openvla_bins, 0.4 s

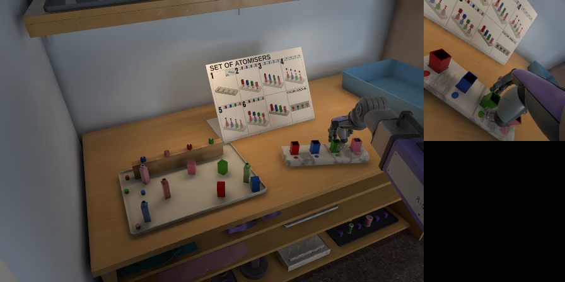R 423 8 1013, 6 80 60, -6 -60 80, 36, tips 15 23 122, 24 74 123, 7 74 123, -8 29 69, -18 31 61. Base. Camera 1466, -5 -82 -57

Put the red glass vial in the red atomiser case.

118 107 110 128 125 126 101 128 128 128 128 128 128 128 127 128 127 129 131 128 129 132 128 128 128
